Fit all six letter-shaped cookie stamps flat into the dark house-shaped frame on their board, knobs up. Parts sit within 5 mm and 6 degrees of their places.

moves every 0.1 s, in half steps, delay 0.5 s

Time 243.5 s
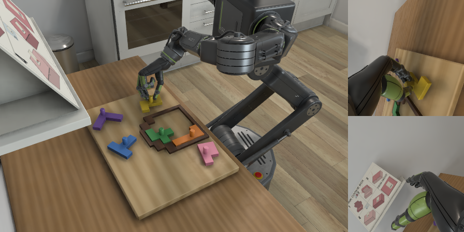C541 R474575489470494405404503529096t515488623i521606624m504606625r487607622l472604602e486572595 L482662466496589454600504498009t515469624i523446625m507443626r490463563l479461555e541597423

L541494462502550499500
L543498461500554500500
L544498459500556500500
L541498462502556499500
L538498464502552499500
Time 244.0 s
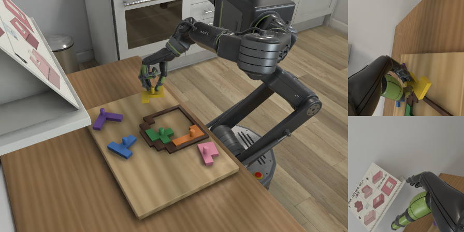C541 R474575489471494405404503529096t515488623i521606624m504606625r487607622l472604602e486572595 L485651463486588456597504476009t515469624i523446625m507443626r490463563l479461555e556594415

L537498463500550500500
L538500462500550500500
L535504464500548500500
L531512468500542500500
L523522477499534498500
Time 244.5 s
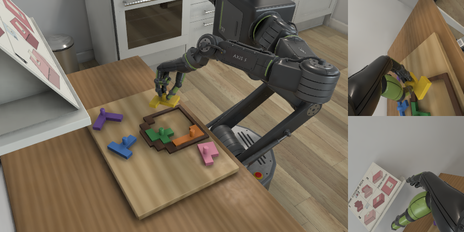C541 R474575489471494405404503529096t515488623i521606624m504606625r487607622l472604602e486572595 L496650452466589468573504432009t515469624i523446625m507443626r490463563l479461555e589606405

L513532490499526498500
L504528499500518500500
L501514502
hold
hold
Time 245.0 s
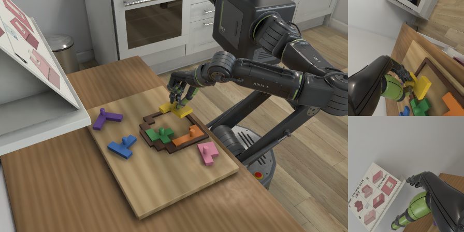C541 R474575489471494405404503529096t515488623i521606624m504606625r487607622l472604602e486572596 L505652443455588487537505407009t515469624i523446625m507443626r490463563l479461555e605614407

hold
L500502503497500500500
L500508503
L500512503498502501500
L501512502
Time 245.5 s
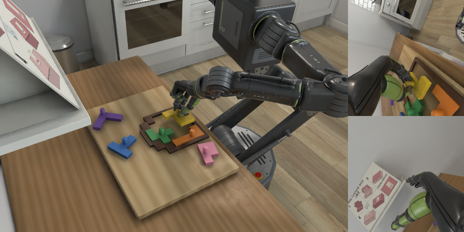C541 R474575489470494405404503529096t515488623i521606624m504606625r487607622l472604602e486572596 L507657441453588493524505403009t515469624i523446625m507443626r490463563l479461555e605615407

L501512502
L501510502
L501506502
L503504500
L504504502
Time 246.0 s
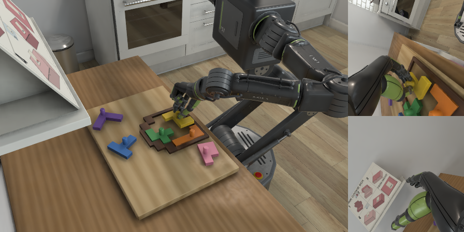C541 R474575489470494405404503529096t515488623i521606624m504606625r487607622l472604602e486572596 L507660441453588492523503403009t515469624i523446625m507443626r490463563l479461555e604615407

L504504502
hold
hold
hold
Lt500497499i500501499m500502499
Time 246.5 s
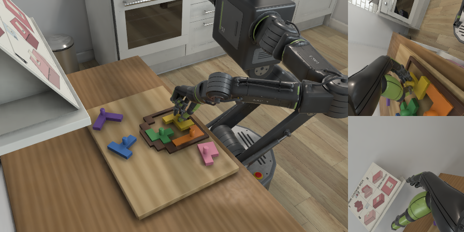C541 R474575489470494405404503529096t515488623i521606624m504606625r487607622l472604602e486572596 L507662441453588492523503403009t515469624i523446625m507443626r490463563l479461555e605616407

Lt500499500i500501500m500501500
L501496502t500502500i500498500m500498500
Lt500504500i500495500m500495500
Lt500510499i501485500m500486499r500499501l500500501
Lt500509500i500485500l500500502
Lt500504500i500489500m500492500l500500503
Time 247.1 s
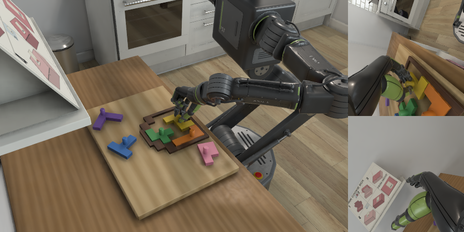C541 R474575489470494405404503529096t515488623i521606624m504606625r487607622l472604602e486572596 L507663441453588492523503403009t515469624i523446625m507443626r490463563l479461555e605616407

Lt500499500i500496500r500499501
Lt500498500r500499501l500500502
Lr500499501l500500502
L500486503r500499501
L500468503r500499501
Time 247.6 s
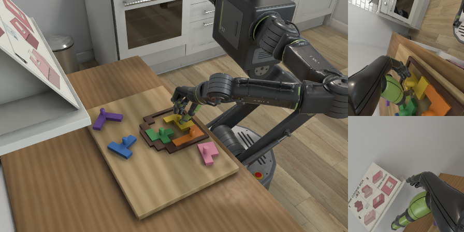C541 R474575489470494405404503529096t515488623i521606624m504606625r487607622l472604602e486572596 L507663441453588492523503403032t515478624i524432625m507430625r490462563l479461556e605616407

L490454497500496500500
L474450487500490500500r500499501
L453460473500484500500
L433482461500480500500e452472495
L423496454498476501500e445470495
L419498452498472501500e442472498
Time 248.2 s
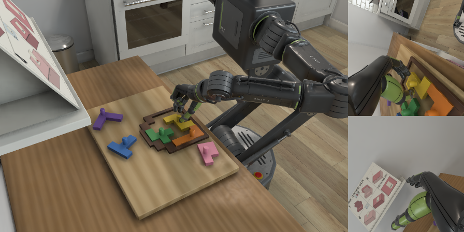C541 R474575489470494405404503529096t515488623i521606624m504606625r487607622l472604602e486572596 L507660441453588492523503403032t515477624i524430625m507430625r490461565l478461560e605616407

L420498454498472501500e439476500
L424498456498474501500e438478503
L432500460498476501500
L439500462498480501500
L449506469498484501500
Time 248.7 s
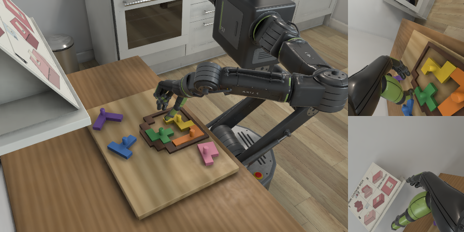C541 R474575489470494405404503529096t515488623i521606624m504606625r487607622l472604602e486572596 L493652432455588485538504408032t515477624i524430625m507430625r490460566l478461560e595610405

L460516476497488502500
L473516486497492502500
L489506496
hold
hold
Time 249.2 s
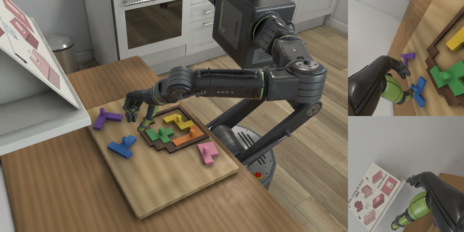C541 R474575489470494405404503529096t515488623i521606624m504606625r487607622l472604602e486572596 L473652419460588475558504419032t515477624i524430625m507430625r490460566l478461560e578605406

hold
L502514503t500496500i500504500m500505500
L501530504
L500534503t500496500i500504500m500505500e497508500
L501526502t500497500i500504500m500506500e497506500
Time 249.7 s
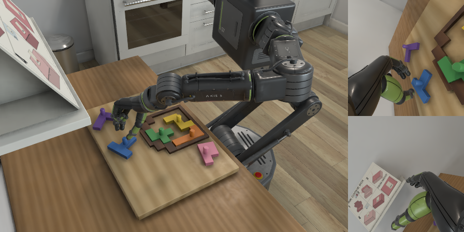C541 R474575489470494405404503529096t515488623i521606624m504606625r487607622l472604602e486572596 L467655415461587472563503423032t515477624i524430625m507430625r490460566l478461560e573605407

L502512503t500497500i500504500m500505500e497504500
L502502503t500497500i500504500m500506499e500502500
Lt499497500i500504500m500506499
Lt499496500i500504500m500505500
Li500504500m500504500
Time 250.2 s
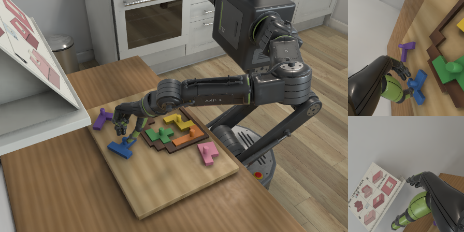C541 R474575489470494405404503529096t515488623i521606624m504606625r487607622l472604602e486572596 L467661415461587472563503423024t515473624i524434625m507434625r490460566l478461560e572606407

Lt500501500i500504500m500499500
Li500505500
Li500505500
Li500505500
Lt500499500
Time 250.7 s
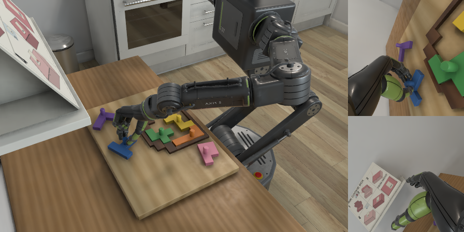C541 R474575489470494405404503529096t515488623i521606624m504606625r487607622l472604602e486572596 L467663415460587472563503423014t515470624i524440625m507442625r490460566l478461560e572607407

Lt500494499i499501499m499503499r500500499l500500499
Lt501493499i499501499r500500497l501500497
Lt501494499r500502499
Lt501496499
Lt500497499r500502499
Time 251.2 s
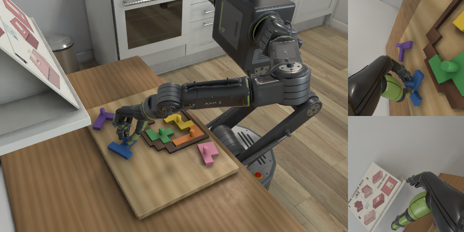C541 R474575489470494405404503529096t515488623i521606624m504606625r487607622l472604602e486572596 L467663415460587472563504423012t515471624i524446626m507441625r490460566l478461560e572607407

Lr500502499
hold
Lr500502500
hold
hold
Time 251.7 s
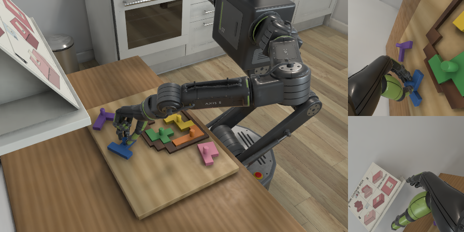C541 R474575489470494405404503529096t515488623i521606624m504606625r487607622l472604602e486572596 L467663415460587472563503423009t515468624i524446625m506442625r491462565l479461557e572607407

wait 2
L501474502
L502452503
L505446506501490502500
L512450508500478500500
L528462516499470498500
L544474526500464500500e540480499
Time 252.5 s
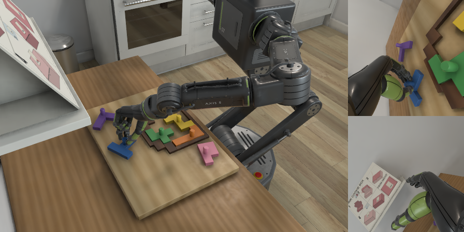C541 R474575489470494405404503529096t515488623i521606624m504606625r487607622l472604602e486572596 L467662415461587472563503423009t515469624i524446625m506442625r491464564l479461557e572607407

L551486531500458500500e540498496
L555494533500452500500e532510495
L557496534498446501500
L560496534498440501500
L560494534498442501500
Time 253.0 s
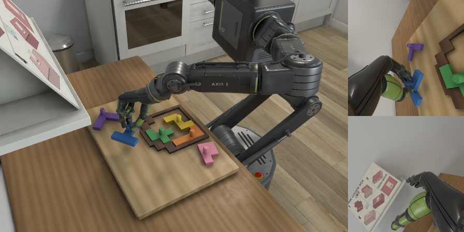C541 R474575489471494405404503529096t515488623i521606624m504606625r487607622l472604602e486572596 L471651418466587465576503435009t515469624i524446625m506442625r491464564l479461557e577601407

L556494532498448501500
L554496529499454498500
L551498526499460498500e475478507
L540506522499470498500e477482506
L531516516499478498500e478490505
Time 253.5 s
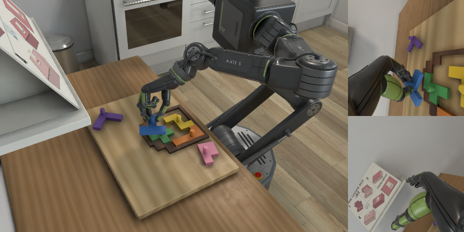C541 R474575489471494405404503529096t515488623i521606624m504606625r487607622l472604602e486572596 L488650426486587453598504479009t515469624i524446625m506442625r491464564l479461557e585602406

L519514511499486498500
L507504505
hold
hold
L500504503501502494500
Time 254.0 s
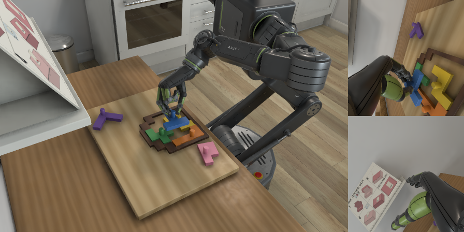C541 R474575489470494405404503529096t515488623i521606624m504606625r487607622l472604602e486572595 L502651432503587451599505515009t515469624i524446625m506442625r491464564l479461557e580598407

L500510503501502492500
L501518502
L501524502
L501522502
L501518502
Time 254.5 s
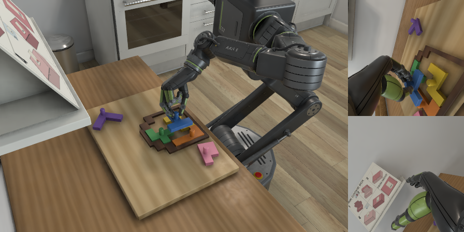C541 R474575489470494405404503529096t515488623i521606624m504606625r487607622l472604602e486572595 L503653433506587451598504519009t515469624i524446625m506442625r491464564l479461557e578597408

L502514503
L501512504
L500510503
L501508502
L502506503
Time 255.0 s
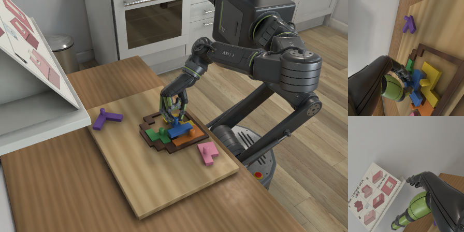C541 R474575489470494405404503529096t515488623i521606624m504606625r487607622l472604602e486572595 L503659433509587451598501519009t515469624i524446625m506442625r491464564l479461557e576599408

L502504503
L500504503
L500502503
L501500502
hold
